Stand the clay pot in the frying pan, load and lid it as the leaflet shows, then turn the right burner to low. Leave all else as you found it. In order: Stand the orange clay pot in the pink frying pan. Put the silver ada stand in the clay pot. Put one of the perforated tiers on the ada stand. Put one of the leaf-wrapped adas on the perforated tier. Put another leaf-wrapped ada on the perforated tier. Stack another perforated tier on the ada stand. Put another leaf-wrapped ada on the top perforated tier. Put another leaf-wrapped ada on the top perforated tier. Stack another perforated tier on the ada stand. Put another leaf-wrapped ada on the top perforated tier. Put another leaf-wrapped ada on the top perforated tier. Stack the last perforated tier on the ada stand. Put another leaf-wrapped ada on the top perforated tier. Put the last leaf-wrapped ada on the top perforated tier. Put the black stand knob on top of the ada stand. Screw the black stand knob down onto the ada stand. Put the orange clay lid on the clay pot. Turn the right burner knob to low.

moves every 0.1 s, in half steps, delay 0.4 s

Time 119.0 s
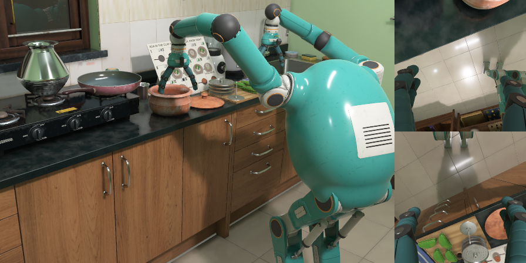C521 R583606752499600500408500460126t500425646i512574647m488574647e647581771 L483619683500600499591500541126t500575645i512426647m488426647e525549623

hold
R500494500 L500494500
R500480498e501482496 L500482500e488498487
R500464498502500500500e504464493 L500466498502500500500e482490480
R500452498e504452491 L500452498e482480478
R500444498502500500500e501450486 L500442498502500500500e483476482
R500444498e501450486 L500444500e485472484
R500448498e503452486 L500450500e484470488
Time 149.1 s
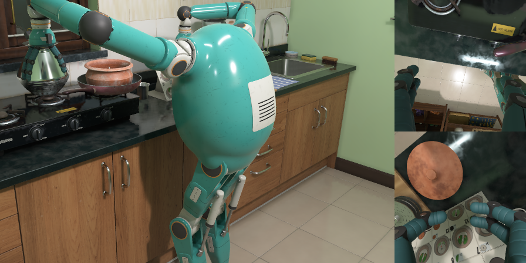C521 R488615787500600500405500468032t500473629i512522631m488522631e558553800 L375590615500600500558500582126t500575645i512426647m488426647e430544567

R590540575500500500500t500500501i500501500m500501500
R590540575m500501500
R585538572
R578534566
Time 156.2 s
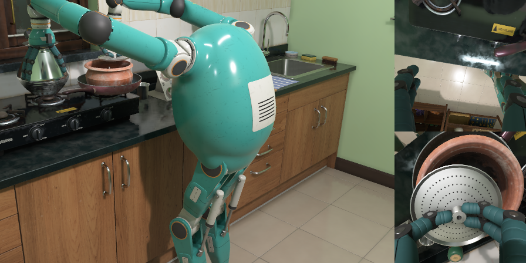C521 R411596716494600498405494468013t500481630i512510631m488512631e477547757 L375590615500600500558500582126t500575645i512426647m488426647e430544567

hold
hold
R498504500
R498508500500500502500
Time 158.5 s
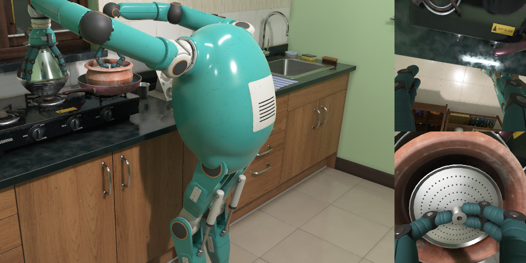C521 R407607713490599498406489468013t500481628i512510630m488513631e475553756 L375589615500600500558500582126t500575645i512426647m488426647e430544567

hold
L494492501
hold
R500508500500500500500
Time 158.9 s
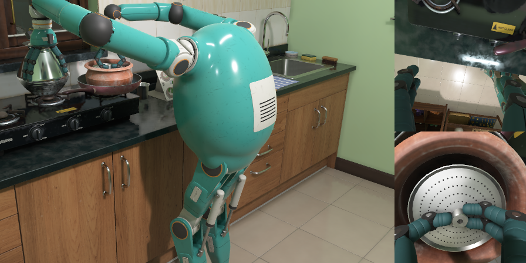C521 R408608713489599498406488469014t500481624i512511628m488514628e475553756 L376590615500600499558500582126t500575645i512426647m488426647e430546567

R498506500
hold
R502496500
R504498499498500498500
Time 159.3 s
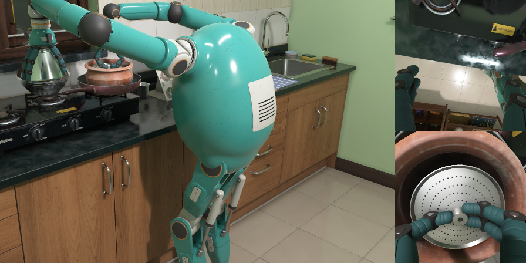C521 R407608714489599498406489469013t500482628i512511631m488513631e475552756 L375590615500600500558500582126t500575645i512426647m488426647e430545567

R502498500499500496500
hold
R502498500500500498500
R504498501501500496500
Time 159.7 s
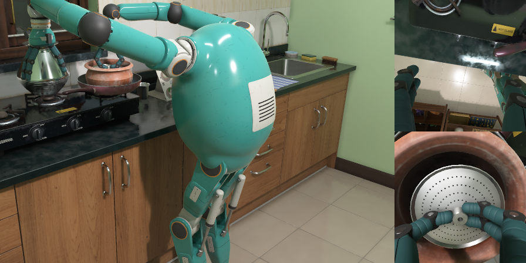C521 R407607714489599498406489468013t500482628i512511632m488513632e475552756 L375590615500600500558500582126t500575645i512426647m488426647e430545567

R502500500
R500504500498500498500
R500508500
R500510500
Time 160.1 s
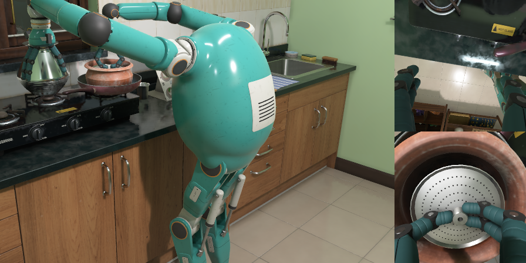C521 R407607714491600498406491469013t500482628i512511632m488513632e475552755 L375590615500600500558500582126t500575645i512426647m488426647e430545567

R500510500
R500512500
R500512500
R500512500
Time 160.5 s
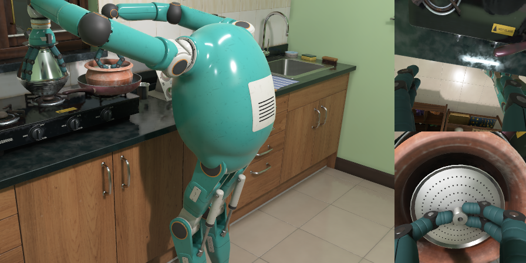C521 R407608714493600497405492469013t500482628i512511632m488513632e475553755 L375590615500600500558500582126t500575645i512426647m488426647e430545567

R500512500
R500512500
R502512500
R502512500
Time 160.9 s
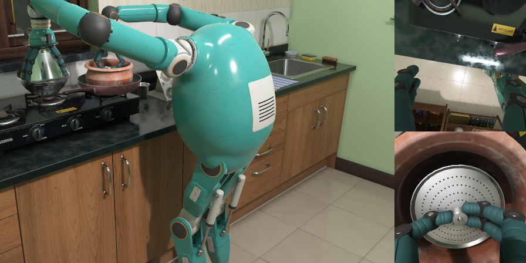C521 R407610714493600497405492469013t500482628i512511632m488513632e475554755 L375590615500600500558500582126t500575645i512426647m488426647e430545567

R500512500
R500510500
R500510500
R500512500
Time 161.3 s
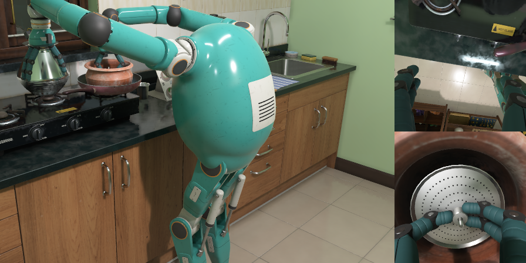C521 R407613714493600497405492469013t500482628i512511632m488513632e474555755 L375590615500600500558500582126t500575645i512426647m488426647e430545567

R500512500
R500510500
R500510500
R500512500
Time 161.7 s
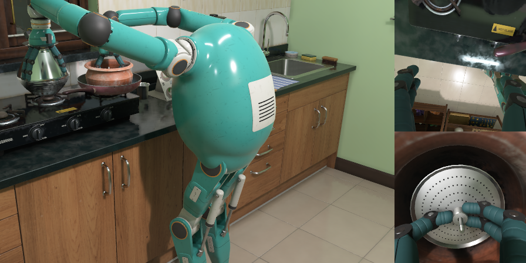C521 R407615714493600497405492469013t500482628i512511632m488513632e474557755 L375590615500600500558500582126t500575645i512426647m488426647e430545567

R500512500
R500510500
R500510500
R500512500
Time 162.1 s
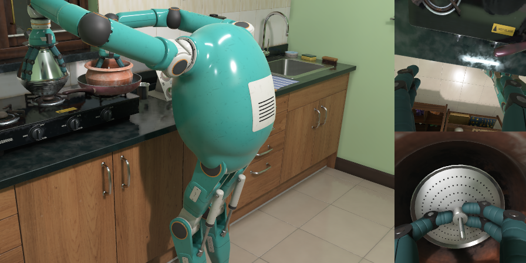C521 R407617714493600497405492469013t500482628i512511632m488513632e474558756 L375590615500600500558500582126t500575645i512426647m488426647e430545567

R500512498
R500510498
R500510500
R500512500
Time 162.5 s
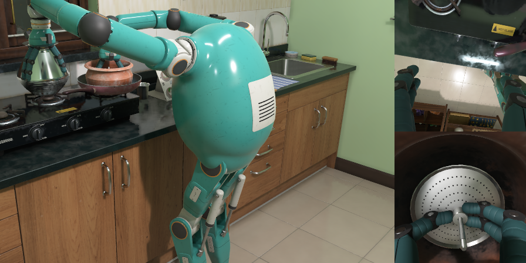C521 R407620714493600497405492469013t500482628i512511632m488513632e474559756 L375590615500600500558500582126t500575645i512426647m488426647e430545567

R500512500
R500510500
R500506500
hold
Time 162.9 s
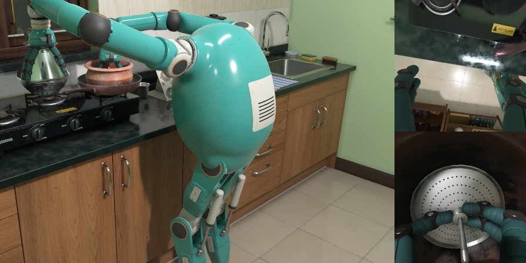C521 R407622714493600497405492469013t500482628i512511632m488513632e474561756 L375590615500600500558500582126t500575645i512426647m488426647e430545567

hold
R500500500500498500500t500513493i500488492m500486492
R500500500500494500500t500506497i500495497m500494497
R500500500500492500500t500499500i500501500m500501500
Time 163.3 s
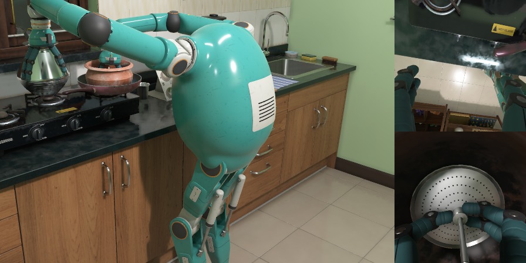C521 R407624714493600497405492469013t500482628i512511632m488513632e474562756 L375590615500600500558500582126t500575645i512426647m488426647e430545567

R500494500t500498500i500502500m500502500
R500468500500502498500t500496500i500504500m500504500
R500436500503508497500t500496500i500504500m500504500
R500404500503508495500t500490501i500513499m500511499e499444475
R502388502504504493500t500486504i500520501m500517501e501436469
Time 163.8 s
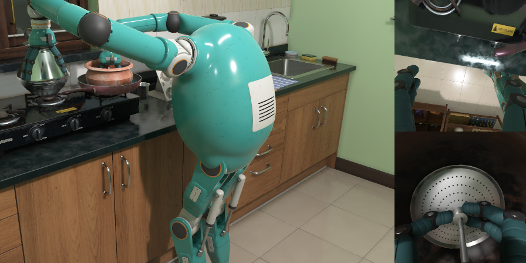C521 R407624713493600497407492465013t500482628i512511632m488513632e474562756 L375590615500600500558500582126t500575645i512426647m488426647e430545567

R517392518504504493500t500484511i500526512m500524512e510440490
R537414535502508492500t500477515i500527515m500527515e524452522
R562450561501512496500t500474512i500527512m500526512e545468567
R584484582500516498500t500476507i500522505m500521505e564484600
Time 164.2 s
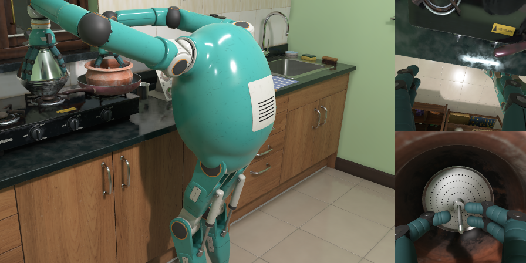C521 R407612714495600498405495468024t500477629i512516632m488519632e474555753 L375590615500600500558500582126t500575645i512426647m488426647e430546567

R593502590500518498500t500486502i500514501m500514501e576496609
R593506590500518498500t500493500e584500600
R593508588500518498500e591502590
R593512588498518498500e599504581
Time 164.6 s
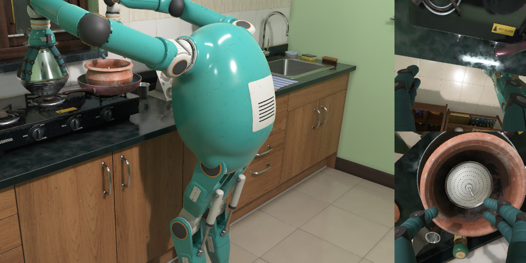C521 R415593721499600500404499474080t500452643i512548645m488549646e479545758 L375590615500600500558500582126t500575645i512426647m488426647e430546567

R591522588498518498500e601510571
R591530588500518498500e603514562
R590532585500516500500e609516553
R590534585500516498500e611516543
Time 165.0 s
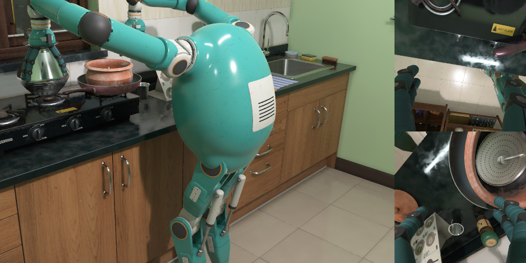C521 R435594740499600501401499487108t500437646i512562647m488562647e498544780 L375590615500600500558500582126t500575645i512426647m488426647e430545567

R590534585500518498500e612516533
R588536585500518498500e614512523
R588534585500516500500
R588532585500516500500
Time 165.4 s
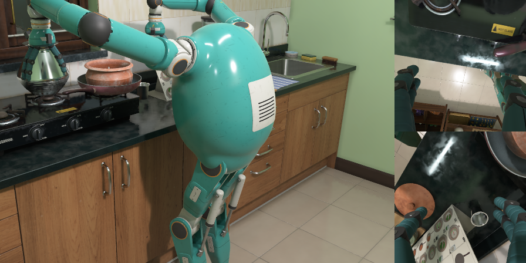C521 R455600759499600500400499500108t500437646i512562647m488563647e521547794 L375590615500600500558500582126t500575645i512426647m488426647e430545567

R590534585500518498500
R590534585500518498500
R590534585500518500500
R588534585500518500500
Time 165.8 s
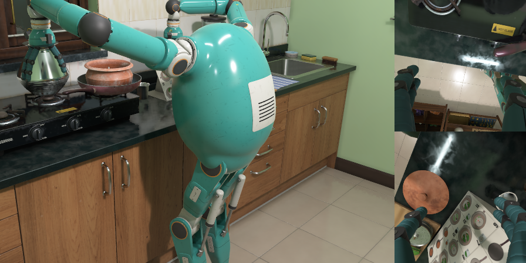C521 R475607778499600500401499513108t500437646i512562647m488563647e546550800 L375590615500600500558500582126t500575645i512426647m488426647e430545567

R588534585500516500500
R588534585500516500500
R590534585500518498500
R590534585500518498500
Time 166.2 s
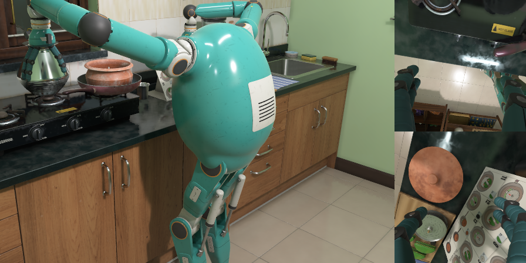C521 R494614796500600500403500526109t500437646i512562647m488563647e569551797 L375590615500600500558500582126t500575645i512426647m488426647e430545567

R588534585502518500500
R588534585502518500500
R590534585500516500500
R588534585500516500500
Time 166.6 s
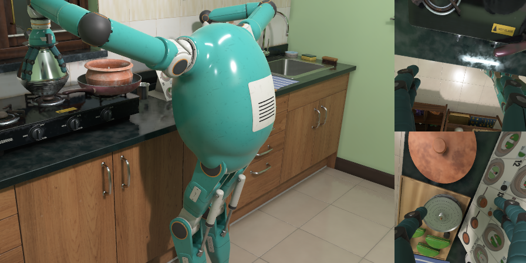C521 R514622815500600500408500538109t500437646i512562647m488563647e583550791 L375590615500600500558500582126t500575645i512426647m488426647e430545567

R588534585502518498500
R586536582502518498500
R578544573500514500500
R562552561502512500500
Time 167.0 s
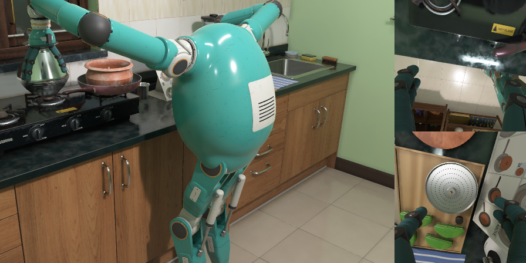C521 R533629833500600499413500550109t500437646i512562647m488563647e588549788 L375590615500600500558500582126t500575645i512426647m488426647e430545567

R537556537
R515550514
R503530503
hold
